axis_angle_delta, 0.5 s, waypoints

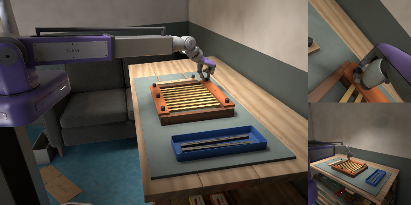R 717 513 77, 2 1 -100, 86 50 2, 0, tips 15 36 121, 16 62 122, 7 32 70, -8 29 64, -17 31 57. Base. Camera 663 -749 521, -16 90 -41, 99 14 -7

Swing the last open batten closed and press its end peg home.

position: 0.0 0.1 0.1; rotation: -0.49 0.87 0.02 0.3; thumb: 0.0 0.2 0.0; index: 0.0 -0.2 0.0; middle: 0.0 0.0 0.0; ring: 0.0 0.0 -0.1; little: 0.1 0.0 0.1
base: 0.0 0.0 0.0
